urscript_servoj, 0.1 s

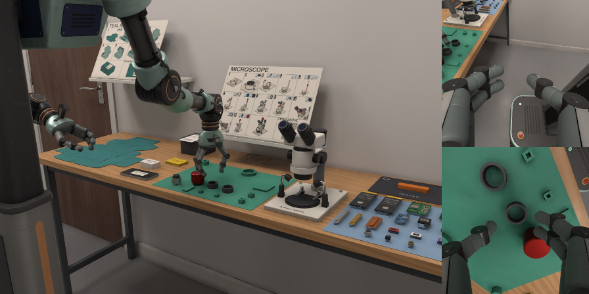R joints 25 -7 53 -7 -77 -138, 532 -172 65, 0 0 -100, -80 61 -1, 50, tips 0 -34 146, 12 34 147, -12 33 147. L joints -36 17 115 77 -79 -7, 219 93 205, 0 -88 -47, -100 0 0, 30, tips 0 24 145, 12 -23 146, -12 -23 146. Torso joints 908. Base. Camera -647 -880 532, 84 48 -27, 49 -87 -3
servoj([0.4278, -0.1226, 0.9179, -0.1187, -1.3458, -2.4144]) # right
rq_move(153) # right
set_thumb([0.000, -0.034, 0.146]) # right
set_index([0.012, 0.034, 0.147]) # right
set_middle([-0.012, 0.033, 0.147]) # right
servoj([-0.6198, 0.2903, 2.0022, 1.3496, -1.3715, -0.1308]) # left
rq_move(195) # left
set_thumb([0.000, 0.024, 0.145]) # left
set_index([0.012, -0.023, 0.146]) # left
set_middle([-0.012, -0.023, 0.146]) # left
set_torso([0.908])
set_base([0.000, 0.000, 0.0000])

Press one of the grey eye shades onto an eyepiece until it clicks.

servoj([0.4427, -0.1185, 0.8668, -0.1152, -1.3101, -2.4113]) # right
set_index([0.012, 0.033, 0.147]) # right
servoj([-0.6188, 0.2912, 2.0010, 1.3509, -1.3715, -0.1305]) # left
rq_move(194) # left
set_index([0.012, -0.023, 0.147]) # left
set_middle([-0.012, -0.023, 0.147]) # left
